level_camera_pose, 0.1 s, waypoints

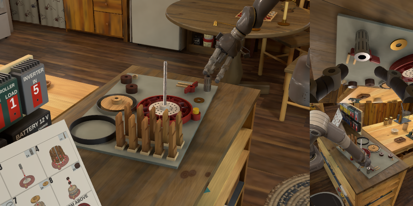R 245 684 1640, -56 83 5, -13 -3 -99, 46, tips 0 -35 176, 30 125 157, 0 34 178, -30 123 158. Base. Camera 806, 0 46 89, 100 -1 0
R561671660444583505487497401046t500500500i500500500m500500500r500500500 B500500500

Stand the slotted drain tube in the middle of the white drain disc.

R561672660444583505486497401046m500500499r500502499
